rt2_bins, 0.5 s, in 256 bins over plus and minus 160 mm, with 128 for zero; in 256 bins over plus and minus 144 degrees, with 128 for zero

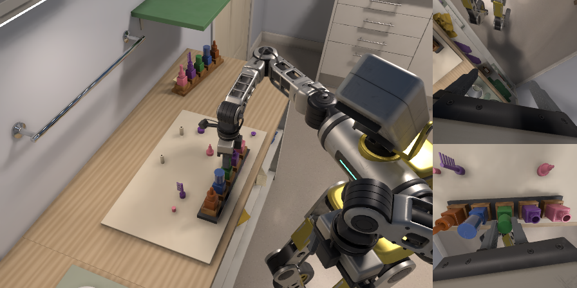R 300 -323 925, 0 0 -100, -53 -85 0, 28. L 329 234 1204, 0 0 -100, 0 100 0, 110. Base. Camera 640 445 1837, -26 -66 -70, -94 35 1

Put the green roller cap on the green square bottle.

0 128 128 128 128 128 74 216 128 128 128 128 128 128 0 128 128 128
